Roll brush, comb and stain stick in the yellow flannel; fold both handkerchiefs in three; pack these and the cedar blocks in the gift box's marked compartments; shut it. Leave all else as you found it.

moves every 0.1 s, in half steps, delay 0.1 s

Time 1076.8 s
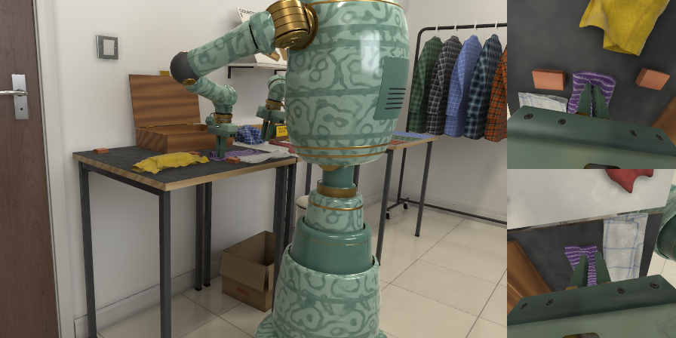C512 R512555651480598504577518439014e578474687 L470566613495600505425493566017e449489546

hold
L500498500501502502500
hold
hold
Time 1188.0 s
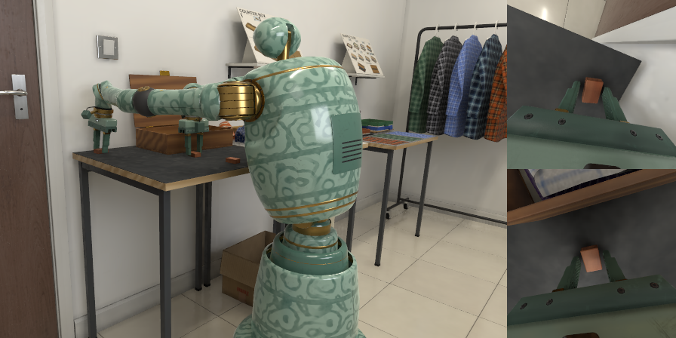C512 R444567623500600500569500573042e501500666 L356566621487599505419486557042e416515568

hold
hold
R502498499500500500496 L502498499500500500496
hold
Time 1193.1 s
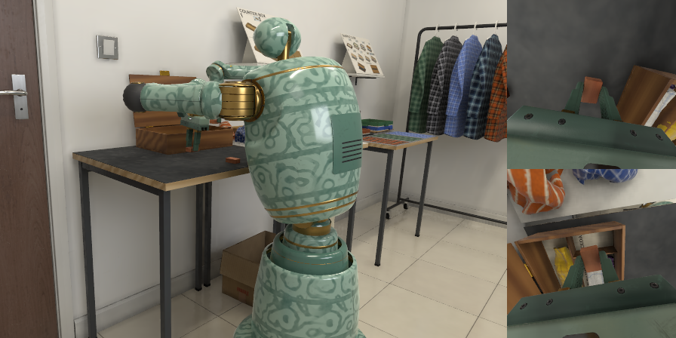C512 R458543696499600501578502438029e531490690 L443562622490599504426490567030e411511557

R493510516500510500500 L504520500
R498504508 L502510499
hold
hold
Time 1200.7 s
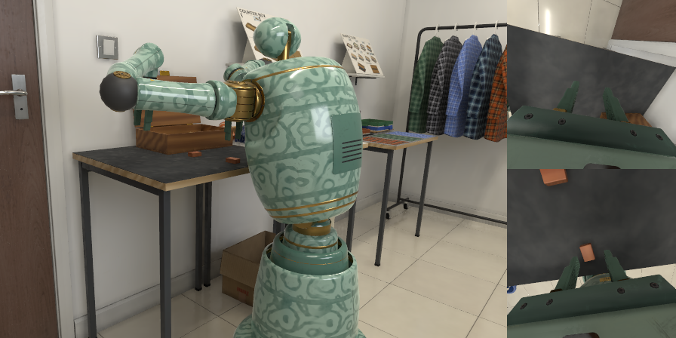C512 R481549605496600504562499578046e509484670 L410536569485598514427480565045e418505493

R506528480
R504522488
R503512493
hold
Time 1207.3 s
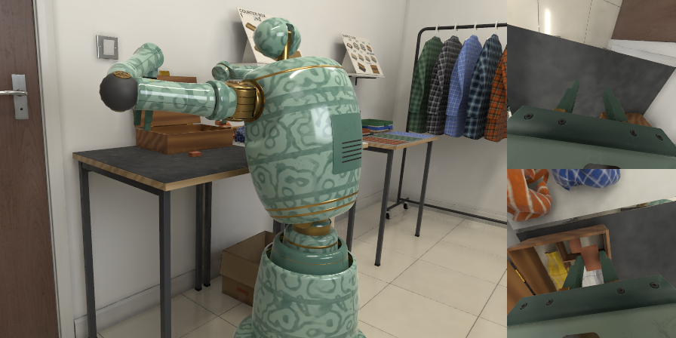C512 R464543691499600501576501435029e537490693 L410536569485598514427479565045e418505493

R499500503
hold
hold
R501506497
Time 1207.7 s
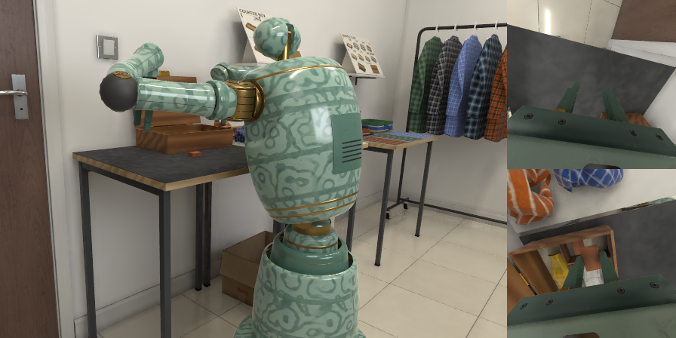C512 R463544693499600502575502433029e536491693 L410536569485598514427479565045e418505493

R501514497
R500524500
R501530502
R502534499
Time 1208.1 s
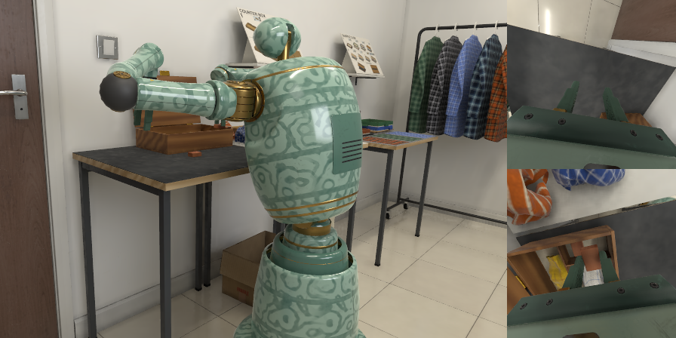C512 R463547693499600502575502434029e536492693 L410536569485598514427480565045e418505493

R502534499
R500532500
R498532501
R498530501
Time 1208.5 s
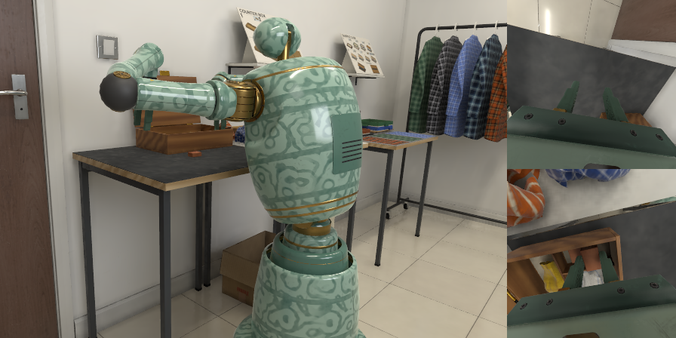C512 R463555693499600502575502433029e536497694 L410536569485598514427480565045e418505493

R500526500
R500518500
R500510500
R500504500
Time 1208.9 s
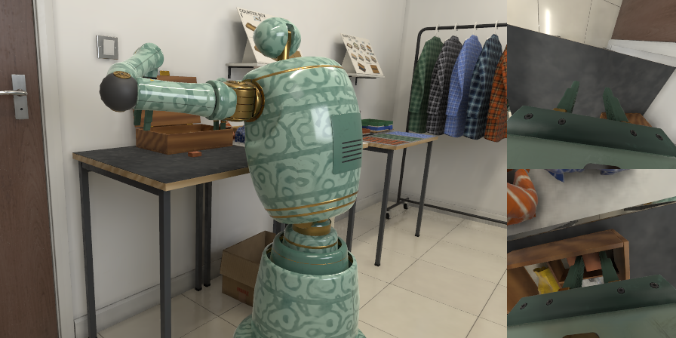C512 R463561693499600502575502433029e536500694 L410536569485598514427480565045e418505493

hold
R502500499
hold
hold
R498498501
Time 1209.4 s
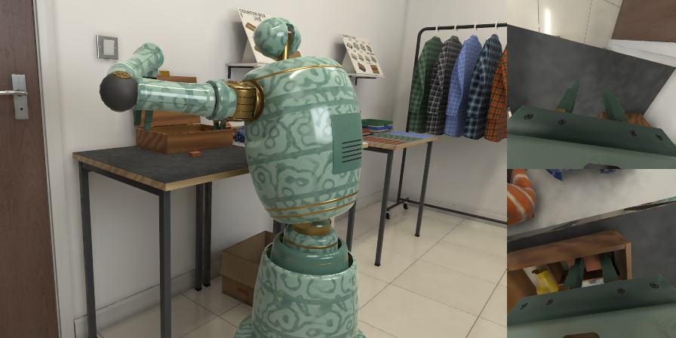C512 R463562693499600502575502433029e536501694 L410536569485598514427480565045e418505493

R495498503
R494498506
R493498507
R494498506
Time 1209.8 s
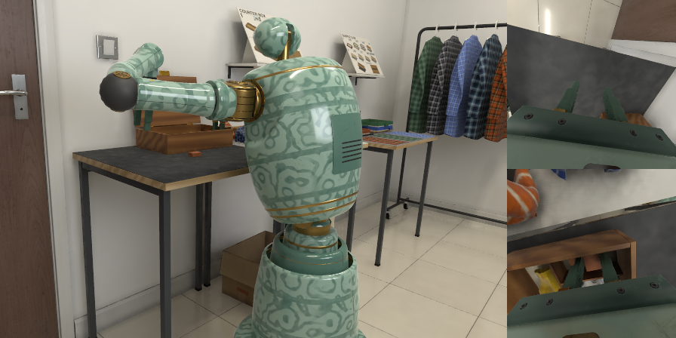C512 R462561694499600502575502433029e535501694 L410536569485598514427480565045e418505493

R494500506
R493500504
R493498504
R494498506
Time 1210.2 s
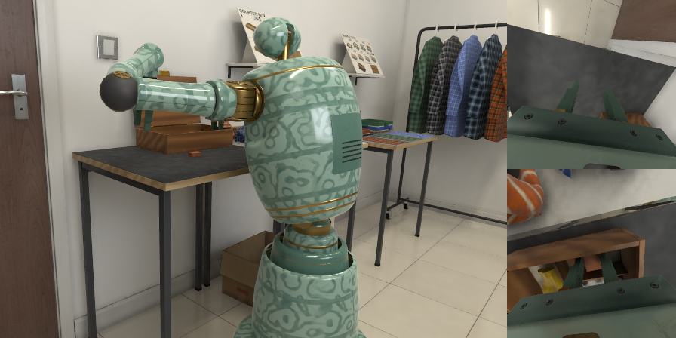C512 R460562695499600502575502433029e533501693 L410536569485598514427480565045e418505493

R494498506
R494498506
R494498506
hold
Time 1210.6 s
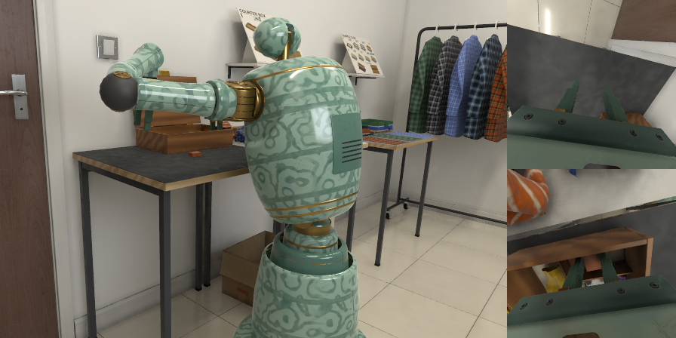C512 R458561697499600502575502433029e531501692 L410536569485598514427480565045e418505493

hold
hold
R502500499498500501510
R502498499498500501508
R502486499
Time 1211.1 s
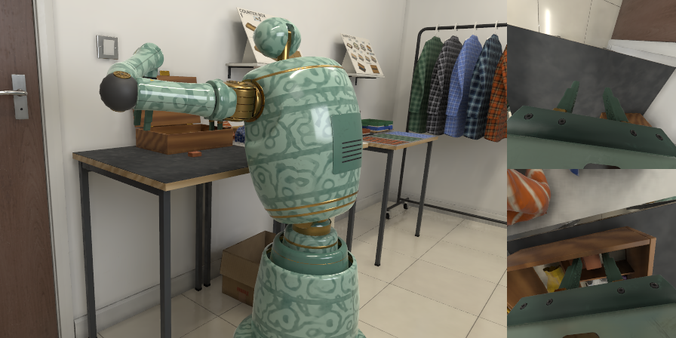C512 R458562697499600501575501433038e531501692 L410536569485598514427480565045e418505493

R501468497
R503450493
R506440491
R508438486
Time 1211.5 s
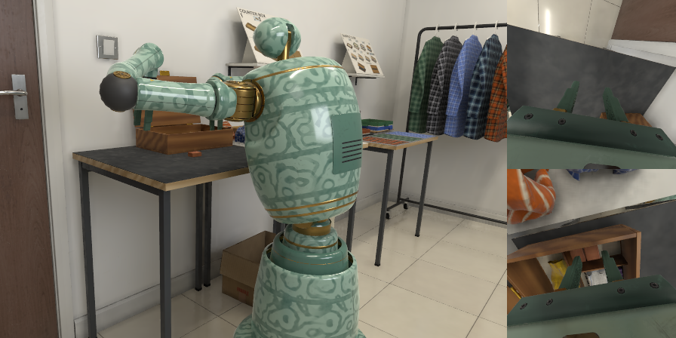C512 R459554696499600501575502433037e532498692 L410536569485598514427480565045e418505493

R508440476
R507448462
R505460455
R502480470
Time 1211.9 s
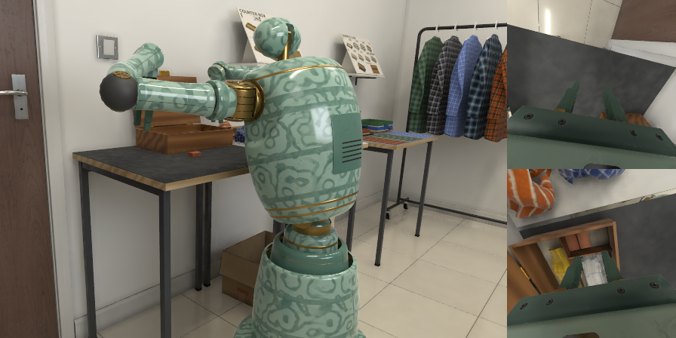C512 R460542690499600501575502433037e533490691 L410536569485598514427480565045e418505493

R501494490
hold
hold
R496496472502500499509
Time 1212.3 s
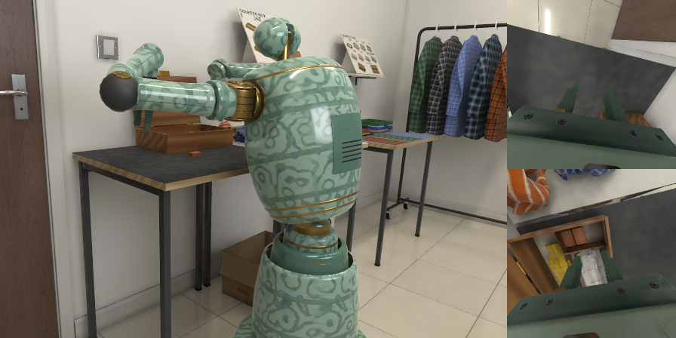C512 R460540688499600501575502433037e533489691 L410536569485598514427480565045e418505493

R493494443
R493494433
R494496435e486492490
R493498436e483492487
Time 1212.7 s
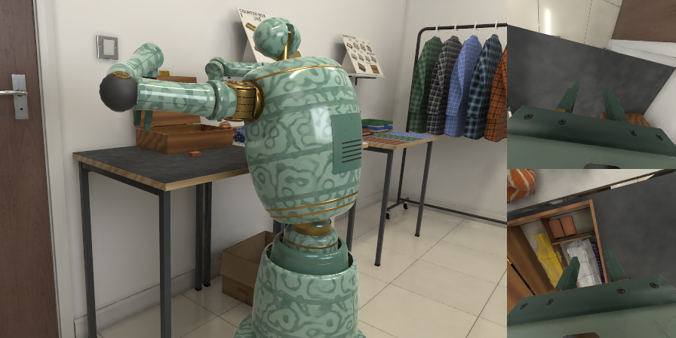C512 R459539676499600502575502433046e531488689 L410536569485598514427480565045e418505493

R492496434
R492496434
R493498436
R490500435
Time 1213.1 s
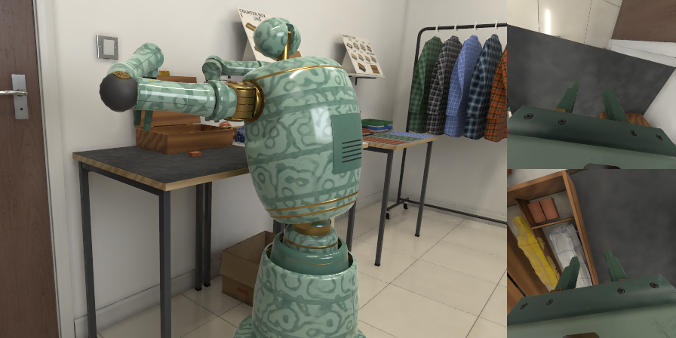C512 R457539661499600502575502433046e526487686 L410536569485598514427480565045e418505493

R488500436
R487504438
R483510440
R479516440
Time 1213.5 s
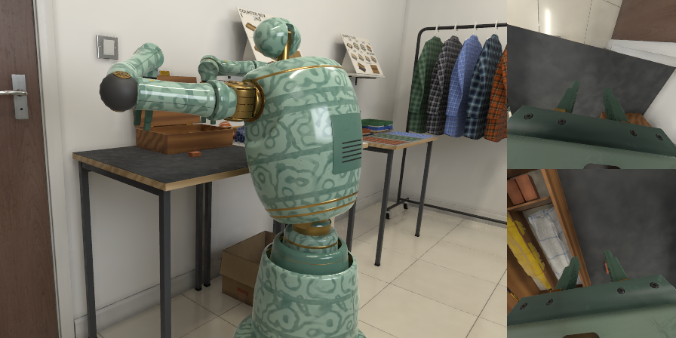C512 R454540647499600502575502433046e519487681 L410536569485598514427480565045e418505493

R477518441
R478518443
R478520443
R477522444
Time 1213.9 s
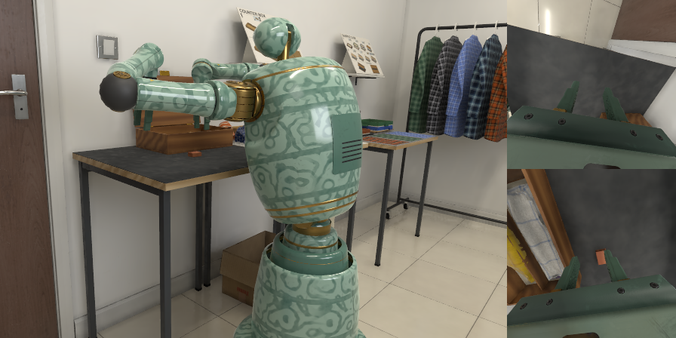C512 R449544634500600502575501433046e511489674 L410536569485598514427480565045e418505493

R479526447
R486532459
R493534474
R497530483
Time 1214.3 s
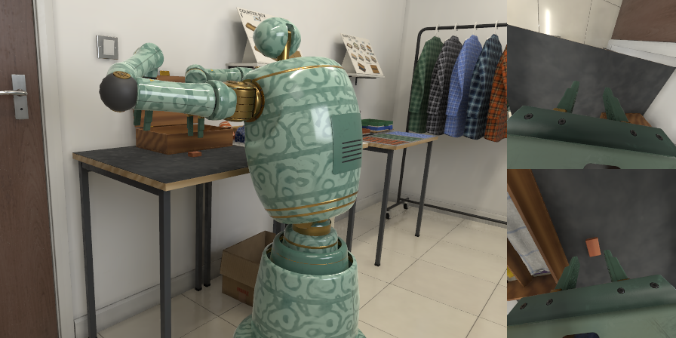C512 R445551624500600502575501433046e504493667 L410536569485598514427480565045e418505493

R498522489
hold
R502502499
hold
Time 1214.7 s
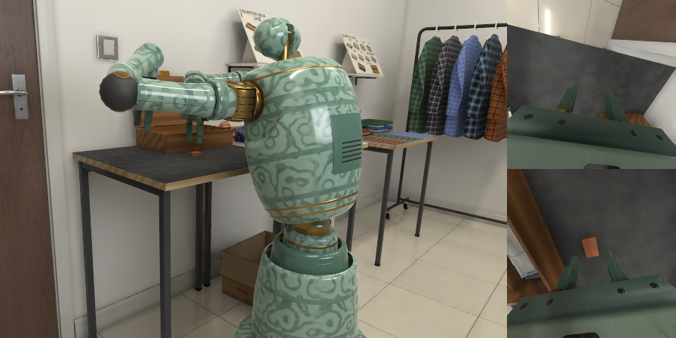C512 R444555622499600502575502433046e502497666 L410536569485598514427480565045e418505493

hold
R501504502500500500496
R501512502
R502518503
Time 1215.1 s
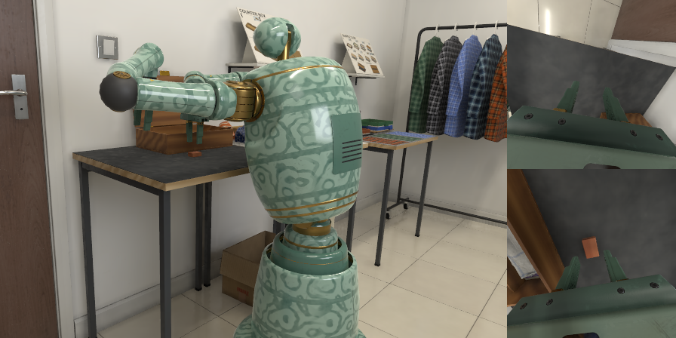C512 R444556623499600502575502433042e502497666 L410536569485598514427479565045e418505493

R503524505
R503528505499500498500
R500526504
R501522502
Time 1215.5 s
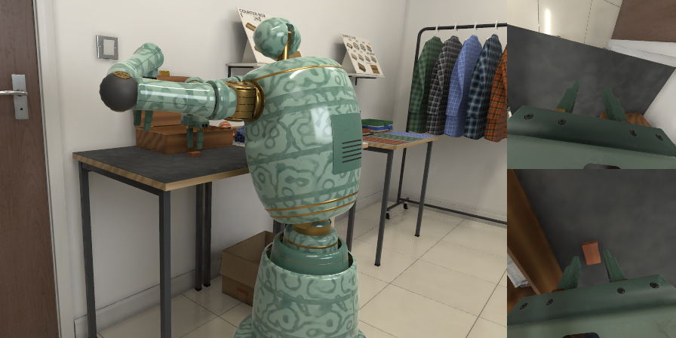C512 R444561624500600501575501433042e502500667 L410536569485598514427480565045e418505493

R502520499498500501497
R502514499
R500510500
hold
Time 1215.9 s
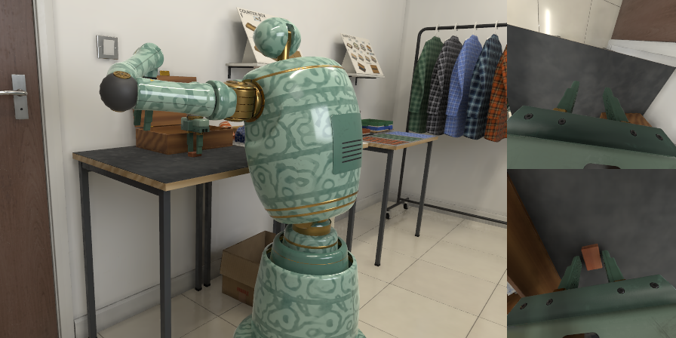C512 R444566624500600500575500433039e502503668 L410536569485598514427480565045e418505493

hold
R502498499
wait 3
R502500499500500500496
hold
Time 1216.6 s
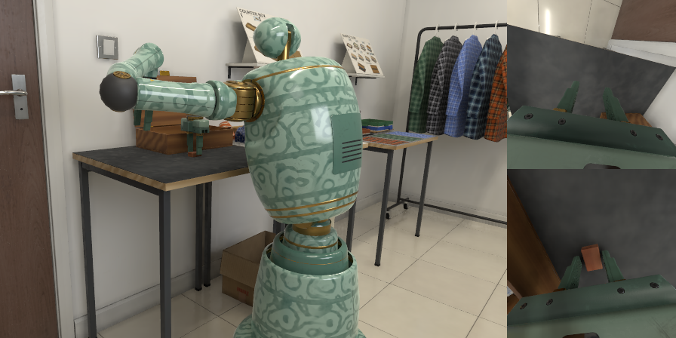C512 R444566624500600500575500433039e502504668 L410536569485598514427480565045e418505493

R500498500500500500496
R500498500
R502498499500500500496
hold
